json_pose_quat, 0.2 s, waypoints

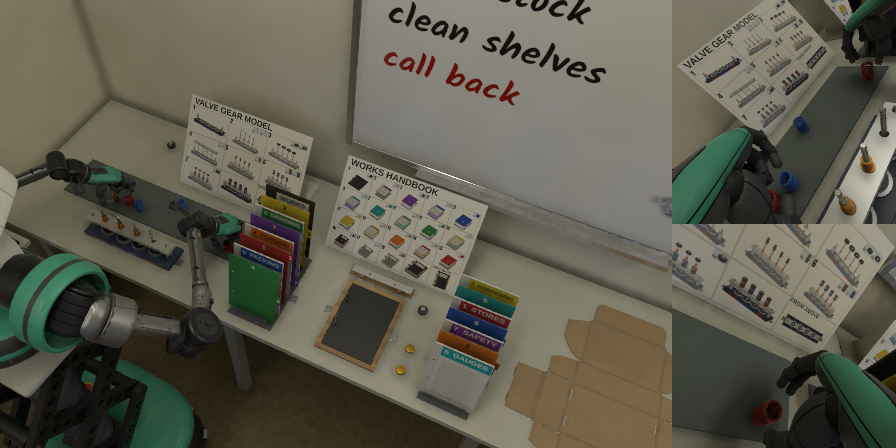R 538 -201 69, 0 1 -100, 97 -23 0, 47, tips 15 16 125, 24 78 125, 6 78 125, -10 40 66, -21 39 59. L 482 128 122, -1 -15 -99, -88 46 -6, 19, tips 16 -23 106, 17 -71 108, 7 -43 74, -10 -41 64, -22 -40 58. Base. Camera -273 -937 1576, 54 25 -80, 46 -89 3
{"right": {"position": [0.538, -0.201, 0.069], "rotation": [0.003, -0.784, -0.621, -0.002], "gripper": 0.047, "thumb": [0.015, 0.016, 0.125], "index": [0.024, 0.078, 0.125], "middle": [0.006, 0.078, 0.125], "ring": [-0.010, 0.040, 0.066], "little": [-0.021, 0.039, 0.059]}, "left": {"position": [0.482, 0.128, 0.122], "rotation": [0.044, 0.514, -0.854, 0.062], "gripper": 0.019, "thumb": [0.016, -0.023, 0.106], "index": [0.017, -0.071, 0.108], "middle": [0.007, -0.043, 0.074], "ring": [-0.010, -0.041, 0.064], "little": [-0.022, -0.040, 0.058]}, "base": [0.000, 0.000, 0.000]}

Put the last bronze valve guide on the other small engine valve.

{"right": {"gripper": 0.046, "ring": [-0.010, 0.041, 0.066]}, "left": {"position": [0.504, 0.166, 0.090], "rotation": [0.044, 0.515, -0.854, 0.061], "thumb": [0.017, -0.022, 0.107], "middle": [0.007, -0.043, 0.073], "ring": [-0.010, -0.041, 0.066], "little": [-0.022, -0.040, 0.059]}}
